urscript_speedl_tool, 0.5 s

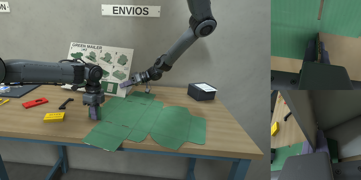R -68 371 953, -92 39 -5, 16 49 86, 7. L -170 417 680, 0 100 1, -39 1 -92, 7. Base. Camera 435, 1 38 92, 100 -3 0

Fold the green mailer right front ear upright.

speedl(in_tool([0.000, 0.000, 0.000, 0.00, 0.00, 0.00]), a=5) # right
rq_move(254) # right
speedl(in_tool([-0.002, -0.001, 0.000, 0.00, 0.00, 0.00]), a=5) # left
rq_move(255) # left
set_base([0.000, 0.000, 0.000])
